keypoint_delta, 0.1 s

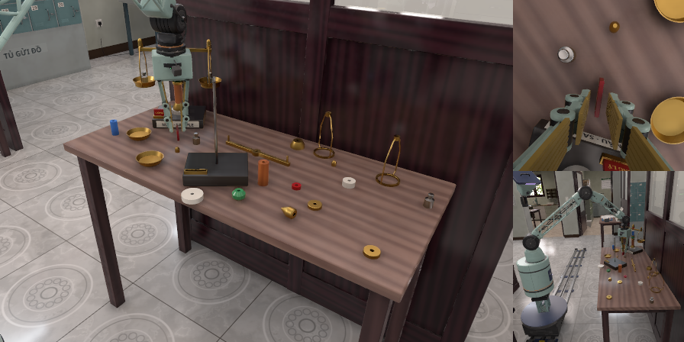R -257 557 1268, 0 100 0, -98 0 -22, 27. Base. Camera 1365, 1 50 86, 100 -2 0

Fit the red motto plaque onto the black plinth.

R500509500500500500500500500 B500500500
